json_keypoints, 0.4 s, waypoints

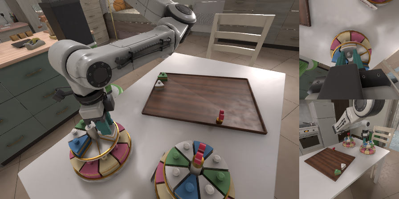R 597 -337 147, -1 0 -100, 68 -73 0, 26. Base. Camera 894 -450 484, -50 56 -66, 80 60 -10
{"arm": {"points": [598.0, -337.3, 266.9, 581.7, -320.5, 147.0, 613.1, -354.1, 146.8]}, "base": [0.0, 0.0, 0.000]}

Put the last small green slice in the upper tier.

{"arm": {"points": [596.6, -332.1, 299.7, 580.2, -315.4, 179.8, 611.6, -349.0, 179.7]}, "base": [0.1, 0.0, 0.000]}
